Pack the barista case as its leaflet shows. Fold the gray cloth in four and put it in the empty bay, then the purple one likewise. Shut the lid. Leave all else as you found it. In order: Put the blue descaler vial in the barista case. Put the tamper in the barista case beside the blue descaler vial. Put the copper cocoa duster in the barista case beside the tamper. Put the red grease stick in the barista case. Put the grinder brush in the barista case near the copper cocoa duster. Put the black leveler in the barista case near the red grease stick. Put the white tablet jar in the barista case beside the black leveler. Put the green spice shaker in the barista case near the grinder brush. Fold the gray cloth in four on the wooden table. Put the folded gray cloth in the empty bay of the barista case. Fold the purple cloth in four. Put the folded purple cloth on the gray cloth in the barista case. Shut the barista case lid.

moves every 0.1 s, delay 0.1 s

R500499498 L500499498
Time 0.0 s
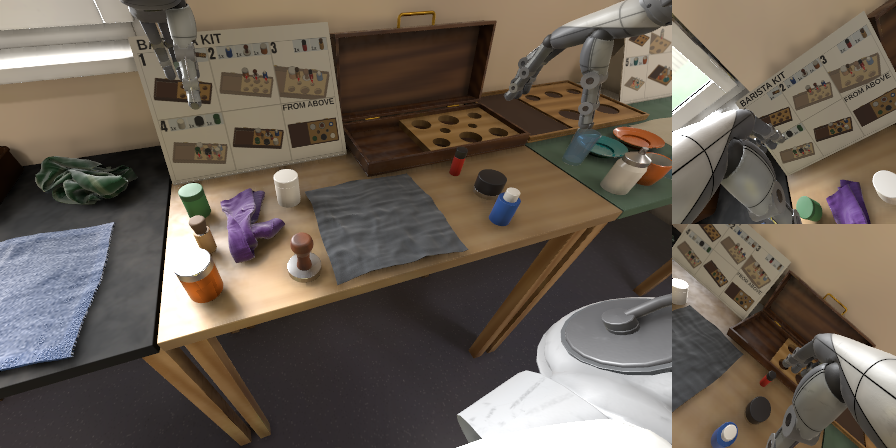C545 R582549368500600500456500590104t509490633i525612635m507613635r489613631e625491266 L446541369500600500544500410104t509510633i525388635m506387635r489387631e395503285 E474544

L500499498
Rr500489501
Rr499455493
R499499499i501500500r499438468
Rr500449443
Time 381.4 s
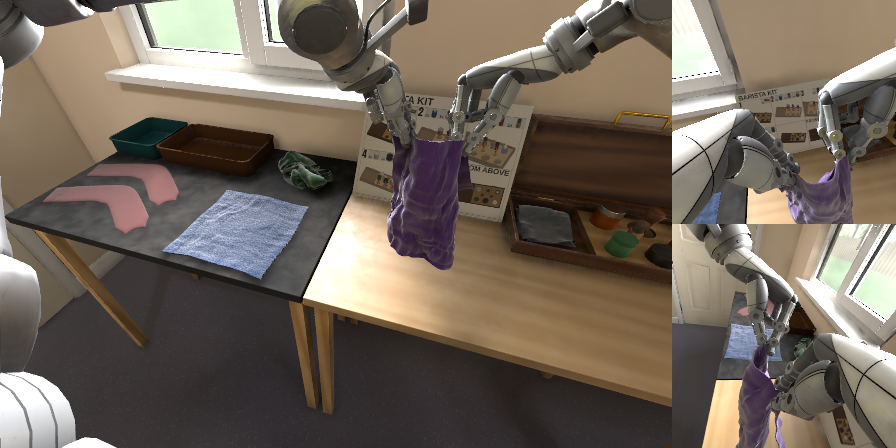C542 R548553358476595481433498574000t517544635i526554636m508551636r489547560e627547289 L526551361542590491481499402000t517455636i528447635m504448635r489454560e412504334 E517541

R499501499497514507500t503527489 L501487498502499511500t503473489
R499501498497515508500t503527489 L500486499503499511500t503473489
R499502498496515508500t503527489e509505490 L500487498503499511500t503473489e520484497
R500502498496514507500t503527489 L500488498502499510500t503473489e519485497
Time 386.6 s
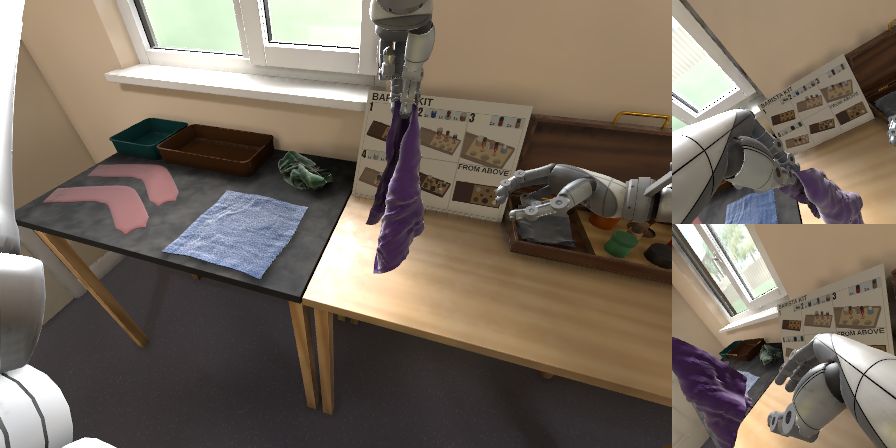C542 R575579354411545496495500600034t514525634i526576635m507576635r489543571e645583249 L525539361505600499485500401000t518455635i528447635m504448635r489454560e430489331 E517541

Lt503473489
Lt503473489
L498500500t503473489
R498498500 L497500500t503473489
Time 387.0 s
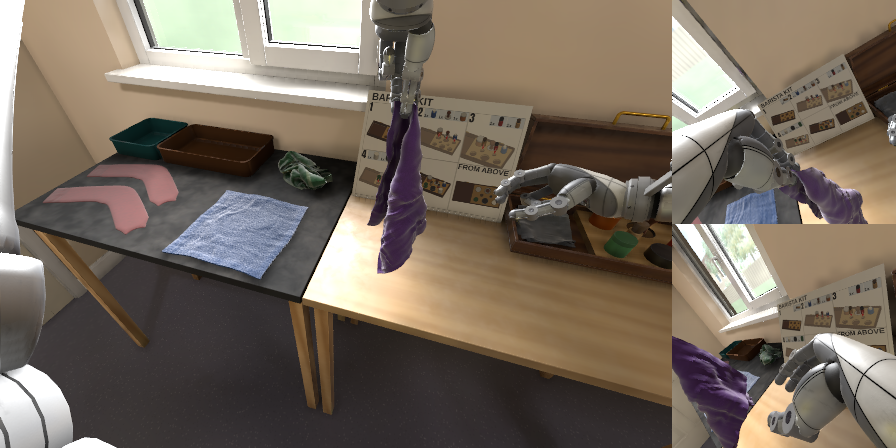C542 R575579354411545496495500600034t514525634i526576635m507576635r489543571e645582249 L525539361505600499485500401000t518455635i528447635m504448635r489454560e430489331 E517541

Lt503473489
Lt503473489
L498499499t503473489
Lt503473489
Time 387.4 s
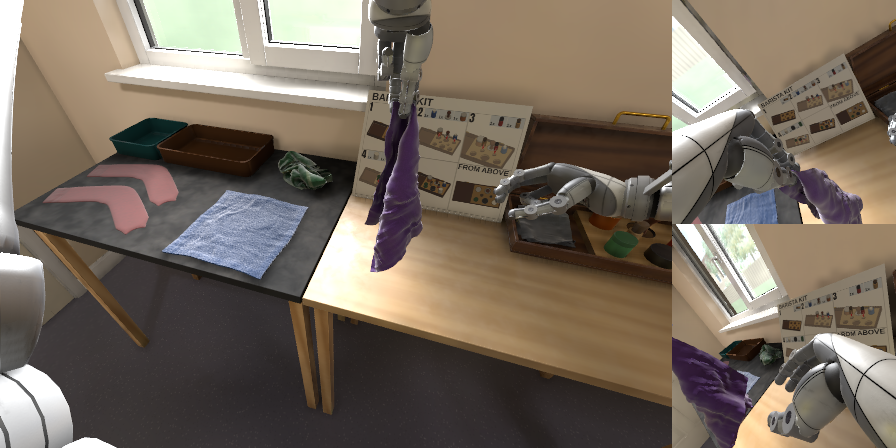C542 R574578354411545496495500600034t514525634i526576635m507576635r489543571e645582249 L524539362505600499485500401000t518455635i528447635m504448635r489454560e430489331 E517541

Lt503473489
Lt503473489
Lt503473489
Lt503473489
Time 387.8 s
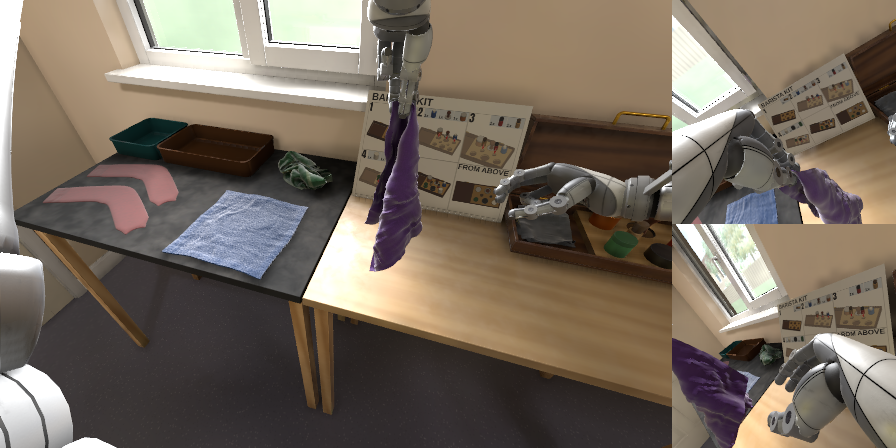C542 R574578354411545496495500600034t514525634i526576635m507576635r489543571e645582249 L524539362505600499485500401000t518455635i528447635m504448635r489454560e430489331 E517541

R498499499 Lt503473489
Lt503473489
Lt503473489
Lt503473489
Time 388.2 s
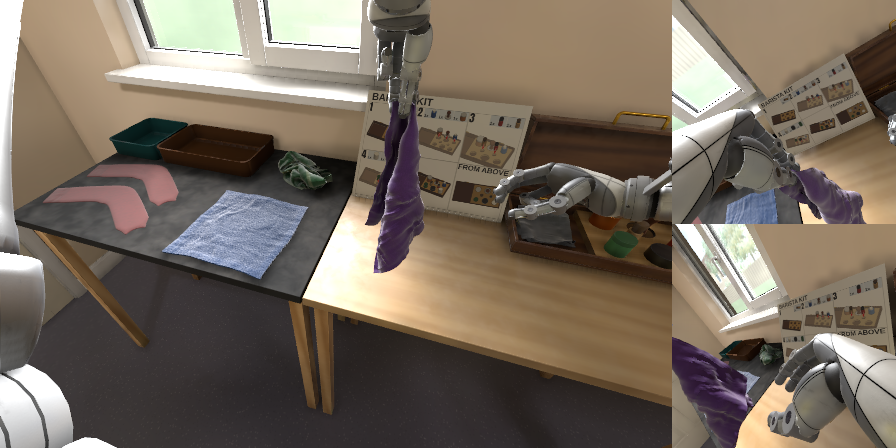C542 R574578354411545496495500600034t514525634i526576635m507576635r489543571e645582249 L524539362505600499485500401000t518455635i528447635m504448635r489454560e430489331 E517541

Lt503473489
Lt503473489
Lt503473489
R499499500 L499499499500501500500t503473489
R498499500500499500500 L499499498500503500500t503473489
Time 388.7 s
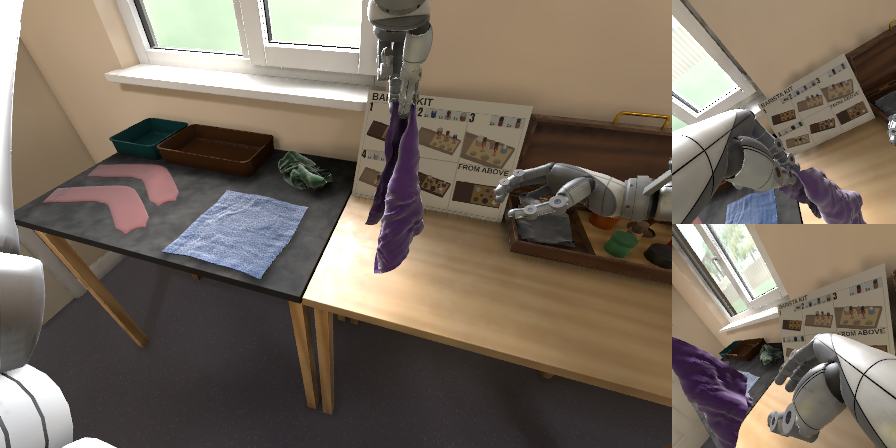C542 R574578354411545496495500600034t514525634i526576635m507576635r489543571e645582249 L524539362505600499485500401000t518455635i528447635m504448635r489454560e430489331 E517541

R498499500500498500500 L499499498500505500500t503473489
R497499501500498500500 L499499497500506500500t503473489
R497500501500498500500 L499499497500508500500t503473489
R497500501500497500500 L499499496500509500500t503473489
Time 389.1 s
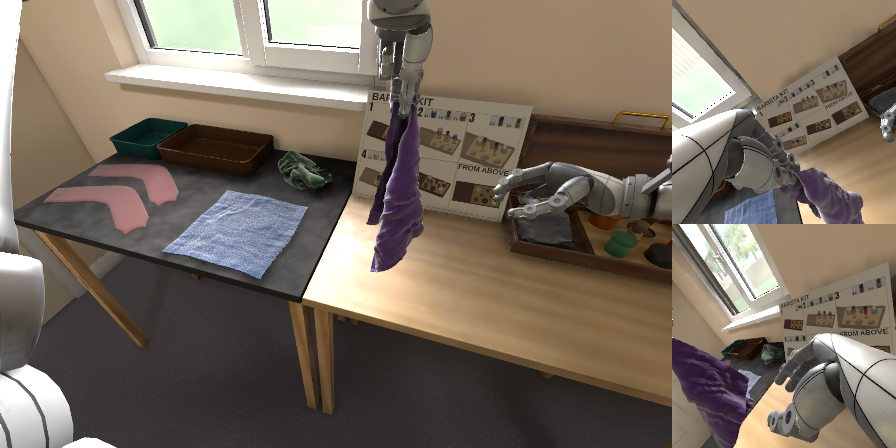C542 R574578355411545494493500600034t514525634i526576635m507576635r489543571e644583251 L524539361504600499479500402000t518455635i528447635m504448635r489454560e429490331 E517541

R497499502500497500500 L499499496500510500500t503473489
R496499503500496500500 L500499495500511499500t503473489
R496499503500496500500 L500500495500511499500t503473489
R496499503500496501500 L500500496500511500500t503473489
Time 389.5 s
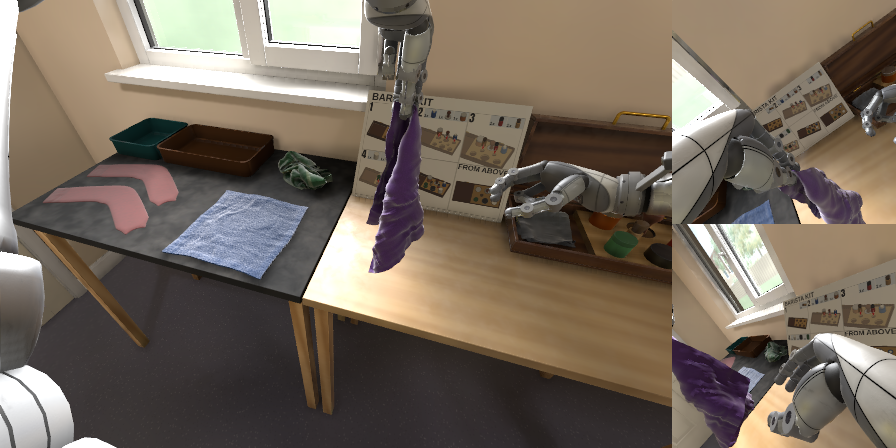C542 R573579356411545490488500599034t514525634i526576635m507576635r489543571e643583254 L525539360504600499465500406000t518455635i528447635m504448635r489454560e426492332 E517541

R495500503500495501500 L500499496500511500500t503473489
R495500504500494500500 L500499496500511500500t503473489
R495500505500494500500 L499499496499511500500t503474489
R494500505500494500500 L500499496499511500500t503474489
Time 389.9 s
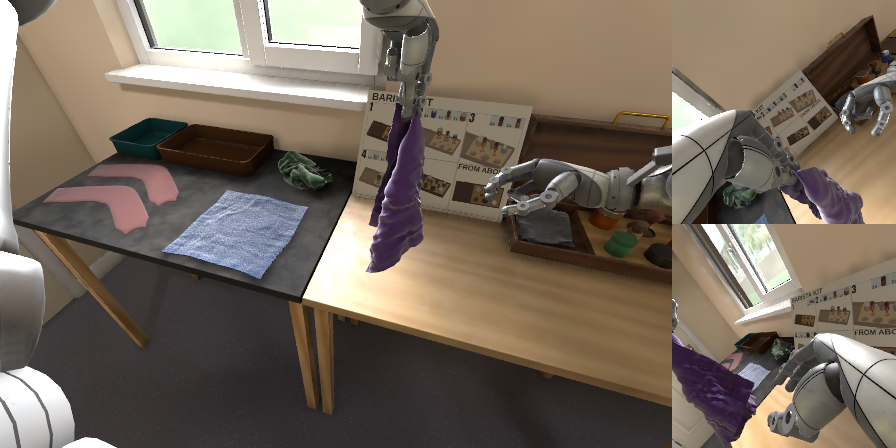C542 R572579357412544483481500598034t514525634i526576635m507576635r489543571e640584258 L525539358504600498450500413000t518454635i528447635m504448636r489454560e423495333 E517541

R494500505500493500500 L500499496500511499500t503473489
R494499505500493501500 L500499495500511499500t503473489
R494499505499493501500 L500499495500511500500t503474489
R494499505500494500500 L500499495500511500500t503474489e498506503
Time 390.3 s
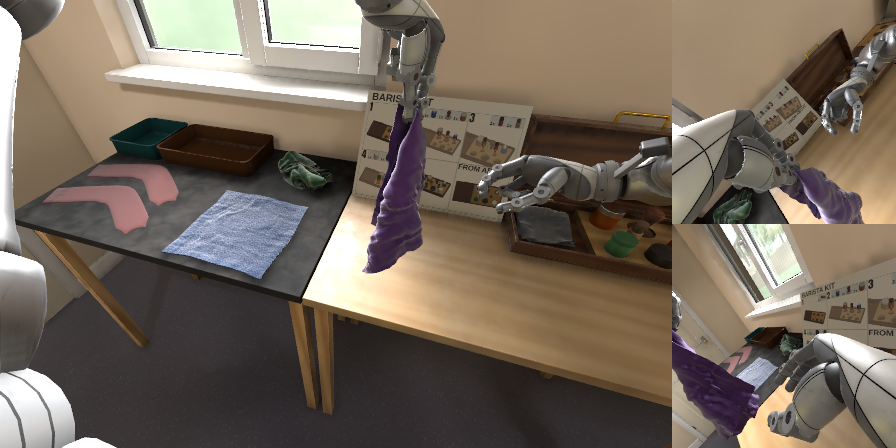C542 R570579359413543474471500596034t514525634i526576635m507576635r489543571e637585265 L526539357504600497437500423000t518454635i528447635m504448636r489454560e421498334 E517541

R495500505500494500500 L500499496500511500500t503474489
R495500504500494501500 L500500495500511500500t503474489
R495499503500495501500 L500500496500511499500t503474489
R496499503500495500500 L501499495499511499500t503474489
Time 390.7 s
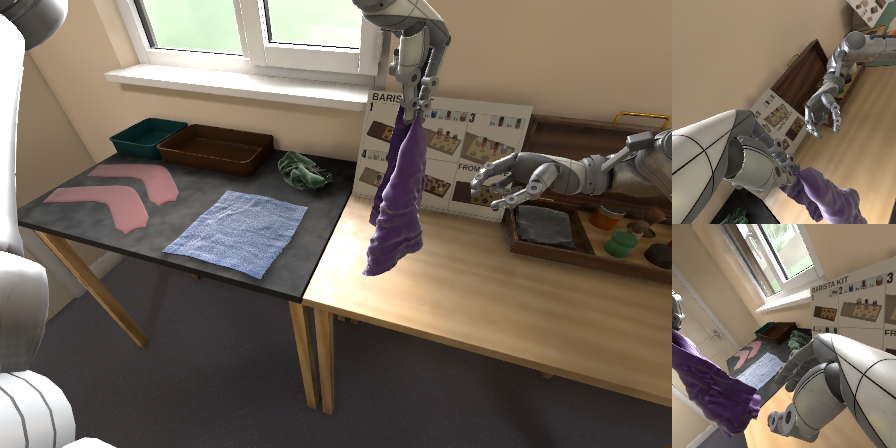C542 R568579362416542466462500593034t514525634i526576635m507576635r489543571e633584271 L526539355503600497425500434000t518454635i528447635m504448636r489454560e419501335 E517541

R496499503500496500500 L500499495499510500500t503474489
R496500502500496500500 L500499495500511500500t503474489
R497500502500497500500 L501499496500511500500t503474489
R497499502500497500500 L501500496500510500500t503474489
